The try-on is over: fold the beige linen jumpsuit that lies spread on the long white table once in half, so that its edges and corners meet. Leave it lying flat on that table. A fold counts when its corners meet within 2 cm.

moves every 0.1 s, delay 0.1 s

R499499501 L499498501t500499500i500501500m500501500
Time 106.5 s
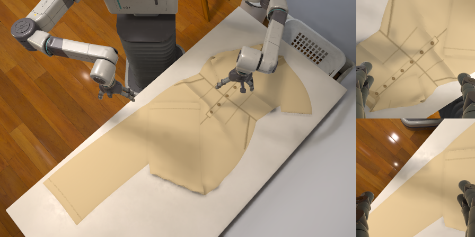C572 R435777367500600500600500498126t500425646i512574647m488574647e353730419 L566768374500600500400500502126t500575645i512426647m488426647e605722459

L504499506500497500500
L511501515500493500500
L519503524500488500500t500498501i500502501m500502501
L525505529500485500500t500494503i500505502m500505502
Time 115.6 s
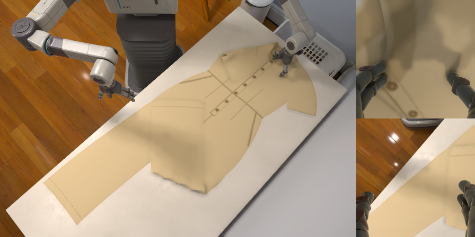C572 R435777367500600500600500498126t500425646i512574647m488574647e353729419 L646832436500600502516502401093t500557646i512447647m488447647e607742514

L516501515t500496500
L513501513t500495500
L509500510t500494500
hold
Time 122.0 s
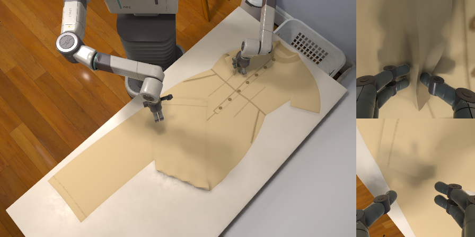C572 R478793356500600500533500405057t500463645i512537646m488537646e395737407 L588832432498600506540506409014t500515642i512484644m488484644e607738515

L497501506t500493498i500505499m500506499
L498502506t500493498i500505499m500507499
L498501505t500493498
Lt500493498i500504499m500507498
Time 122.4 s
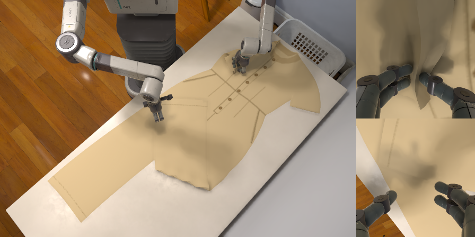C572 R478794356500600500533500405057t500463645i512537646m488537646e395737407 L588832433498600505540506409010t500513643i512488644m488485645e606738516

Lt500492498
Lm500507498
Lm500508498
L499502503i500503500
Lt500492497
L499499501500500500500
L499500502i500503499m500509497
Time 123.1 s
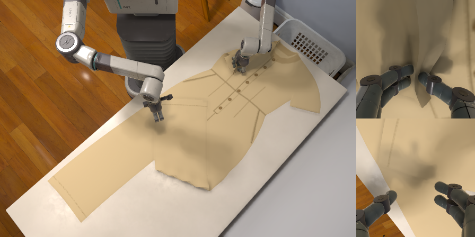C572 R478793356500600500533500405057t500463645i512537646m488537646e395737407 L588832433498600505540506409007t500512643i512491644m488485646e606738516

L499501503t500491497
hold
L499500503
L499499503501500500500
L498494505502501500500i500504499m500510497
L497485508503504502500
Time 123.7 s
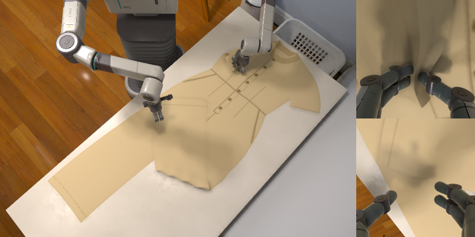C572 R478793356500600500533500405057t500463645i512537646m488537646e395737407 L588832434498600505540506409006t500512644i512491644m488485646e606738516

L495477512504507504500
L494473515505507505500t500492497m500510497e496501511
L494474517505507505500i500505498
L494475518505507505500t500492497i500506498
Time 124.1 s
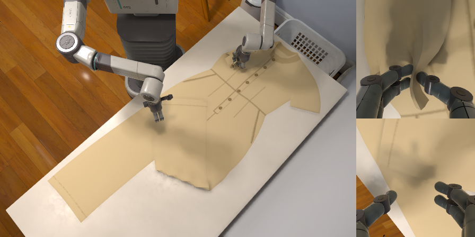C572 R478793356500600500533500405057t500463645i512537646m488537646e395736407 L586824438494599511532513406003t500509643i512490645m488489646e605737520

L493477520506507504500m500508497
L492477522506507504500
L492477526505507505500e492499516
L492476530505507505500i500507497e489501520
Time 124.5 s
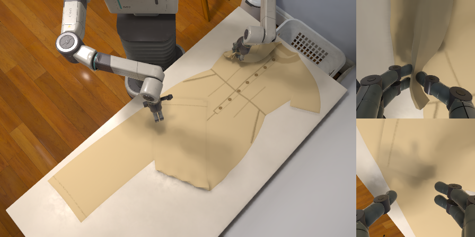C572 R478793356500600500533500405057t500463645i512537646m488537646e395737407 L584814446489597520522522405002t500509643i512489645m488489646e603736526

L492479531505507505500
L491484532506507505500
L491491530504506503500
L491499531
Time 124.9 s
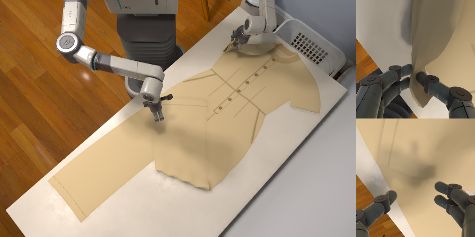C572 R478793356500600500533500405057t500463645i512537646m488537646e395737407 L581806459484595528510530405002t500509643i512490645m488489646e597735536

L491505532500501498500e482482524
L491510532499500497500e480480525
L491512529499500498500e483477519
L492514525499500498500e487474513
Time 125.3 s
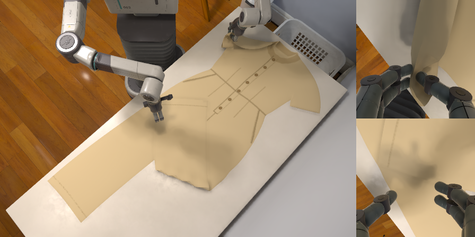C572 R478793356500600500533500405057t500463645i512537646m488537646e395737407 L577808472487595529507530405002t500509643i512490645m488489646e589728547

L493517521498500497500e491473505
L494520517e497477499
L495522514499501498500e505479491
L496525512498501497500e511478483
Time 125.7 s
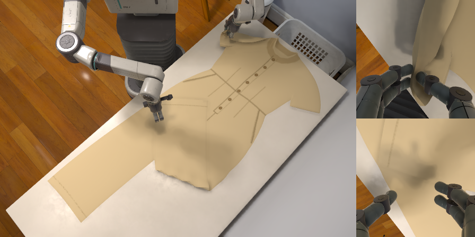C572 R478794356500600500533500405057t500463645i512537646m488537646e395737407 L575816481490596527508528404002t500509643i512490645m488489646e585718550

L496524510498500497500e513480480
L497519509498500498500e512485480
L497513507498500498500t500493497i500506498e509489485
L498506505t500498499i500502499m500504498
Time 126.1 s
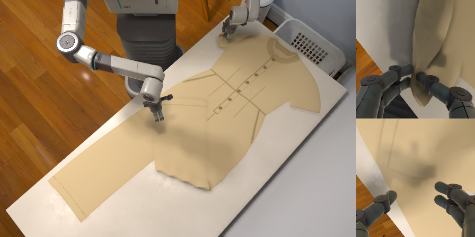C572 R478794356500600500533500405057t500463645i512537646m488537646e395737407 L574826486493597525508525404002t500509643i512490645m488489646e589710543

L499501504t500507502i500495501m500497500
L499500503t500510502i500493501m500494500e502496495
L499499503t500510502i500493501m500494500e503495493
L499499503t500509502i500494501m500493501
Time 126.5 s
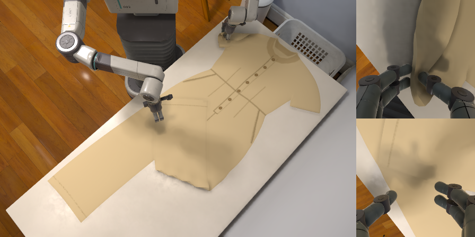C572 R478793356500600500533500405057t500463645i512537646m488537646e395737407 L573828487494597524509524403011t500514644i512486646m488486646e590707540

L499499504t500505500i500495500
L498500505t500504500i500495500m500495500
L498499505t500503500i500496500m500496500
L499498505t500504500i500496500m500496500e500495495
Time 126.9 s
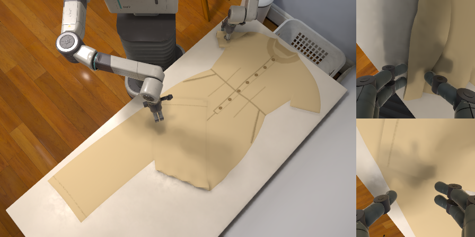C572 R478794356500600500533500405057t500463645i512537646m488537646e395736407 L573829488494597524509524403026t500522645i512479647m488479647e590706540

L500498508t500504500i500496500m500496500e500489493
L503499513e499483492
L507499521t500502500i500497500m500497500e495476491
L511499531e492469488
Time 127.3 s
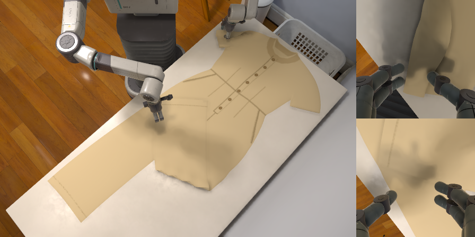C572 R478793356500600500533500405057t500463645i512537646m488537646e395736407 L574829492494597524509524403035t500527646i512475647m488475647e589701538

L514498539t500502500i500498500m500498500e490464483
L517498544e492464477
L520499547t500502500i500498500m500498500e496469471
L520499547t500502500e500477472
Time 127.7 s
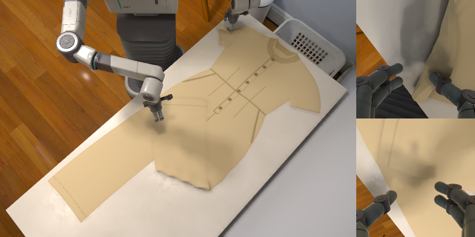C572 R478793356500600500533500405057t500463645i512537646m488537646e395737407 L580829506494597524509524403040t500529646i512472647m488472647e585686531

L517498539e501485479
L509498521t500501500
hold
Lt500499500
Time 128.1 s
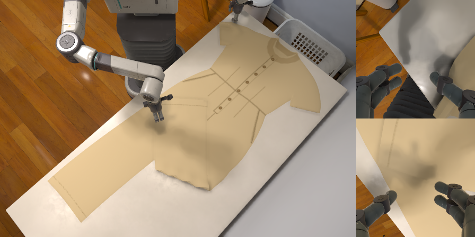C572 R478793356500600500533500405057t500463645i512537646m488537646e395736407 L587829521494597524509524403042t500531646i512471647m488471647e585679523

hold
L499499501
L500499503t500501500i500499500m500499500
L505499515e500499497
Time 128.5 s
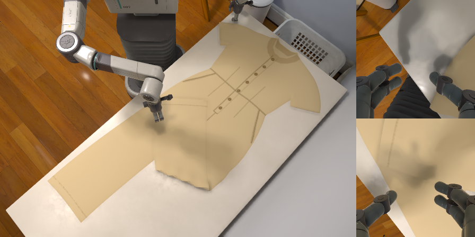C572 R478794356500600500533500405057t500463645i512537646m488537646e395737407 L587829521494597524509524403042t500530646i512471647m488471647e585679523

L511498528t500502500i500498500m500498500e498498498
L512498530e497498502
L509497523t500502500i500498500m500498500e497499504
L505495514501499500500t500503500i500497500m500497500
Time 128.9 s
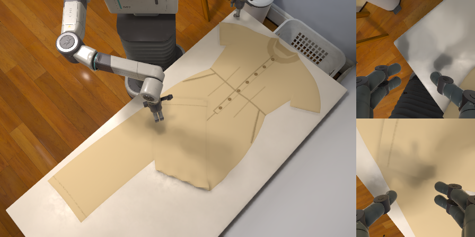C572 R478794356500600500533500405057t500463645i512537646m488537646e395737407 L590829530494597524509524403045t500532646i512470647m488470647e584679524

L502491508502497500500t500502500i500498500m500498500e498495495
L502485504503496500500t500503500i500497500m500497500e496490490
L501480504503496501500e492485488
L500476503503496501500t500504500i500496500m500496500e489482486
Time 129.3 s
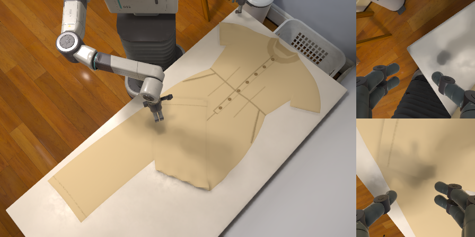C572 R478794356500600500533500405057t500463645i512537646m488537646e395737407 L592825534493596526512527404050t500534646i512467647m488467647e582676523

L500476502503497501500e490482482
L500483502502498500500e495488485
hold
hold
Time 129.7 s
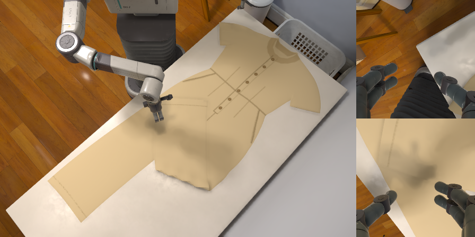C572 R477793356500600500533500405057t500463645i512537646m488537646e395737407 L593817534491595530516531406057t500538646i512464647m488464647e578669516

hold
hold
hold
R501497502500501499500 L506497492500498499500e504500490
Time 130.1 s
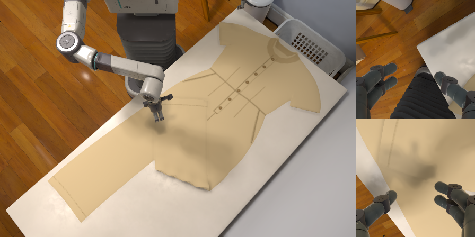C572 R478793356500600500533500405057t500463645i512537646m488537646e395737407 L593817535491595530516531406057t500538646i512464647m488464647e578669516

R504496503 L515495483500496498500e506499482
R507495504500502498500 L523494475500495497500e507499480
R507494504500502498500 L527494470499494497500e506500483
R508493505499503498500 L531493464499493496500e507500483
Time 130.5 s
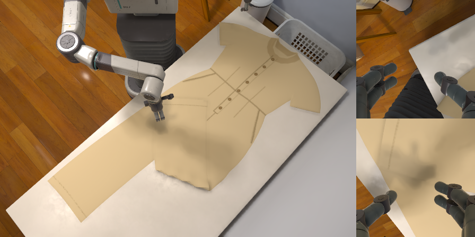C572 R479793357501600500531500405057t500463645i512537646m488537646e396737407 L599815528492595530521531407057t500538646i512464647m488464647e579668511

R509493506499503498500 L532491463500493495500
R510492506499503497500 L533490460500492495500
R510492506500503496500 L532491460499492495500
R512491507500504496500 L531490459499492495500e506504486
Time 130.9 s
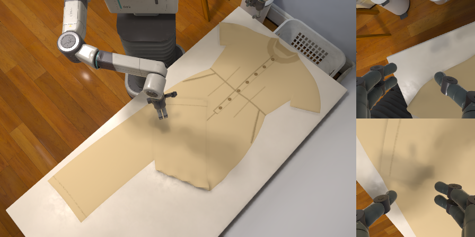C572 R484790359504600499527498404057t500463645i512537646m488537646e397736407 L612812512494596529533529410057t500538646i512464647m488464647e582668503

R513491508500504497500 L530489460499492495500t500501500i500499500m500499500e506504487
R513491508499504497500 L529488459497491495500
R514490508499504496500 L528488459495491495500t500502500i500498500m500498500
R514490509499504496500 L527487457493490495500i500498500m500498500
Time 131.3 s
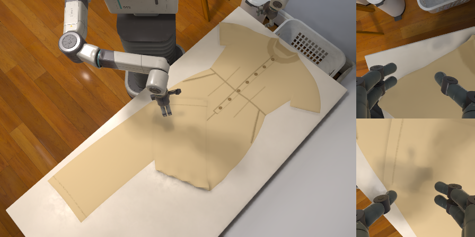C572 R490787361509600498521496402057t500463645i512537646m488537646e398736407 L625809494497596527546525415058t500538646i512463647m488463647e584669497

R515490509500504496500 L527487457492489495500t500502500i500497500m500497500
R514490508500504496500 L526486458492489495500t500502500
R514491508500504496500 L526486459492490495500t500503500i500498500m500497500
R514490508499504496500 L525486459491490495500i500498500
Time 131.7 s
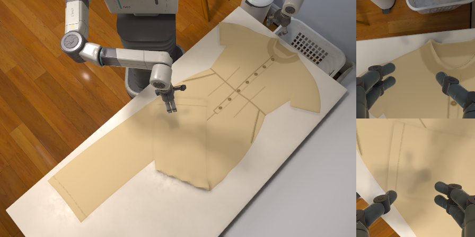C572 R496783364514599497515494401057t500463645i512537646m488537646e400736407 L637804475501599516560513421062t500540645i512461647m488461647e586671495

R514490508499505496500 L524486458491490495500t500502500i500497500m500498500
R514490508499505496500 L524485458492490495500t500502500m500498500
R514490508500504496500e508496501 L523484457492489495500t500502500i500497500m500498500
R514490508500504496500 L522483458492489495500t500502500m500498500
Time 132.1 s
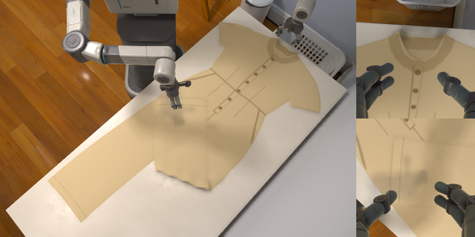C572 R503780367520598494508493401057t500463645i512537646m488537646e402735407 L648798456506600505572499430067t500543645i512458647m488458647e588673492

R514490508499504496500 L522483458492490495500t500503500i500498500m500497500
R515491508499504496500 L522483457491490495500t500502500m500498500
R515490508499504496500 L522482456491490495500t500502500i500498500m500497500
R514490508500505496500 L521482456492490495500i500498500m500498500
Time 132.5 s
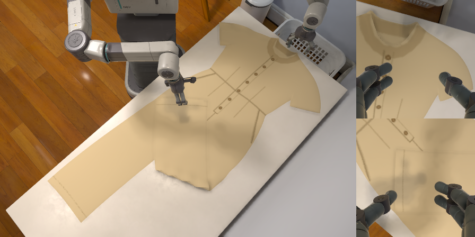C572 R510776370525597492502492400057t500463645i512537646m488537646e405734407 L658792437513599495581487443072t500545645i512456647m488456647e590676486

R514490509500505496500 L519482456492490495500t500502500i500497500m500498500
R514491508499504496500 L519481456492489495500t500502500
R514491508499504496500 L518480456491489495500t500503500i500497500m500498500
R513491508499504496500 L517480455491490495500i500498500m500498500
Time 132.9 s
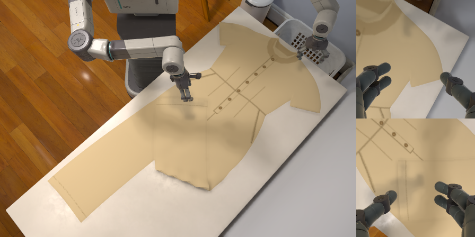C572 R517773373529595490494491401057t500463645i512537646m488537646e408734408 L667785417520597487588476458076t500547646i512454647m488454647e592679478

R511491507500503496500 L517480455492490495500t500502500i500498500m500497500e500511471
R510492506500503497500 L516480456492490495500e499512469
R510493506500503497500e508496501 L514480457492491495500t500502500i500498500m500498500e499513470
R509493506499503497500 L512481462493492496500
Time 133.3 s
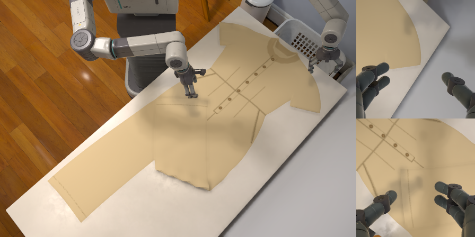C572 R522770375534593488489491401057t500463645i512537646m488537646e411734408 L675777397529593479591466476081t500550646i512452647m488451647e592682467

R507493506499502498500 L509484469494493496500
R504496504500501499500 L504490483
R501497502 L500495495498499499500
hold
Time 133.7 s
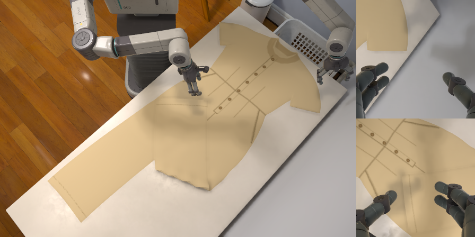C572 R526768377536592486486491401057t500462645i512537646m488537646e413732408 L679772384536590475591460487083t500551646i512450647m488451647e591686459

L499498503
hold
hold
R498499500
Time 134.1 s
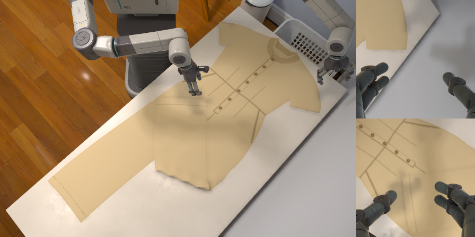C572 R526768377536592486485491401057t500462645i512537646m488537646e413732408 L679772384536590475591460488083t500551646i512450647m488451647e591686459

hold
hold
hold
R499500501 L499499502
R499505501e505516499 L499504502e503510497
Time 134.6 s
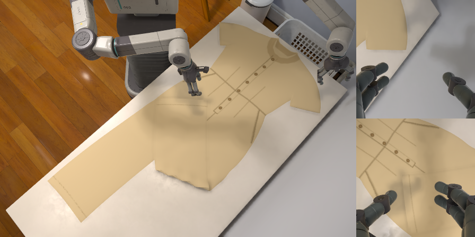C572 R526768377536592486485491401057t500462645i512537646m488537646e412733408 L680772384536590475591460488083t500551646i512450647m488451647e591686459

R499512501e506530498 L498510501501500500500e504517498
R499518500e507539496 L498517500e504523497
R499521499e507540495 L499520499e504525497
R499525501500500500500e506542494 L499524501e504526497
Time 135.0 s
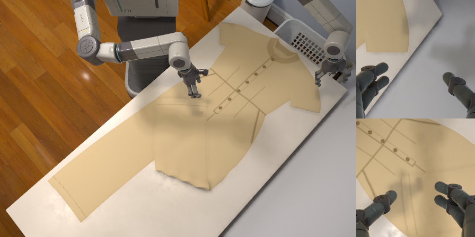C572 R526775376536592487485491401057t500462645i512537646m488537646e414743407 L680778384536590476591460487083t500551646i512450647m488451647e592690459

R499525502e506542494 L499524501e504527497
R499522502e506538494 L499521502e503526496
R499519501500500500500e506534493 L499518502e502524496
R499520501e506534493 L498519501501500500500e502525495
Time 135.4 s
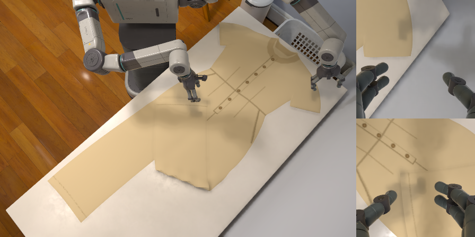C572 R526786376536592487485492401057t500462645i512537646m488537646e415761404 L680789383536590476591460487083t500551646i512450647m488451647e593700459

R499520501e507535493 L498520501e502526495
R499520501e507535493 L499520501e501525495
R499520501e507534492 L499519501e501525495
R499518501e507533492 L499518501e501525495
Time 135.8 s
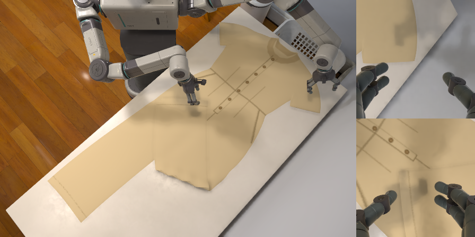C572 R526795376536592487485492401057t500462645i512537646m488537646e417776401 L680799383536590477591461487083t500551646i512450647m488451647e593709458

R499519501e507534493 L499519502e500525495
R499519501501500500500e508535493 L499518501e500525495
R499518502e508534493 L499517501e500525495
R499518502e508533492 L499516501e500525495
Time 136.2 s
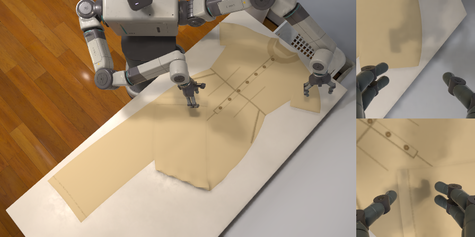C572 R526804376536593488485493401057t500462645i512537646m488537646e419790398 L680808383536590476591461487083t500551646i512450647m488451647e592718458

R499519501e508535492 L498518502e499526495
R499519501499500500500e510537493 L498519502e499527495
R500518502e511537493 L499518501e499527495
R500517502e512537494 L500517502499500500500e499527496
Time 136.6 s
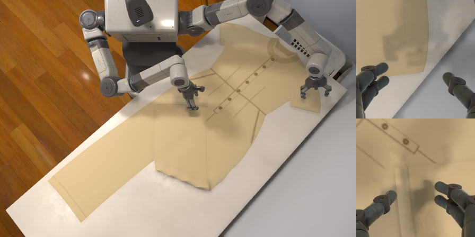C572 R526813376536592488485492401057t500462645i512537646m488537646e422805394 L679816383536590477591460487083t500551646i512450647m488451647e591727457

R499514502e513535494 L499514502e499526497
R499509502499500500500e514531495 L499508502e498524498
R499503503e513522499 L499502503499500500500e499517498
R499498503e509510502 L499498503e501508499
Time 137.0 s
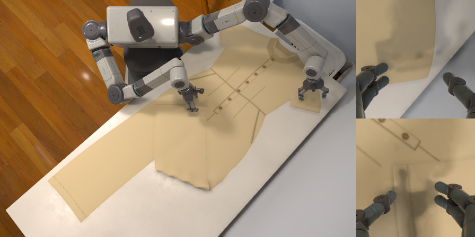C572 R526819376536592487485492401057t500462645i512537646m488537646e427820392 L679822384536590476591460487083t500551646i512450647m488451647e590737458

R499499500 L499499500e503503495
R501504499 L501509501
R499504499 L499506499
R498498501
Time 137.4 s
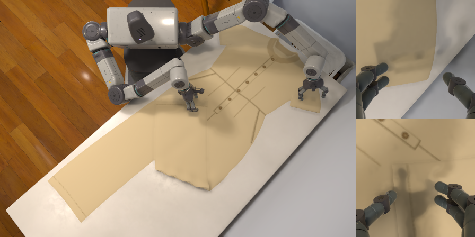C572 R526819376536592487485491401057t500462645i512537646m488537646e428822392 L680823385536590475591461488083t500551646i512450647m488451647e590738458

L498498500
hold
Re493491494
Re484478486
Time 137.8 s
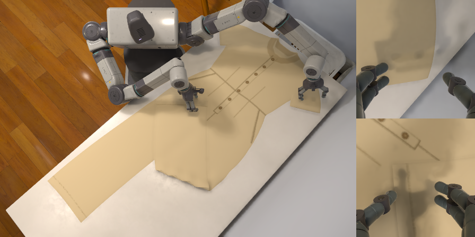C572 R526819376536592487485491401057t500462645i512537646m488537646e428822391 L680822384536590475591460487083t500551646i512450647m488451647e590738458

Re480469483
R499499501e480466484
Re481465487
Re483464490
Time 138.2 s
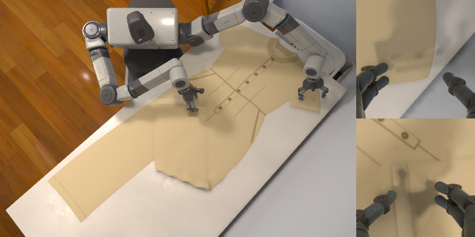C572 R526819376536592486485491401057t500462645i512537646m488537646e420810385 L679822384536590475591460487083t500551646i512450647m488451647e589738458

R499498501e484462493
Re485460495
Re487460498
Re490461500
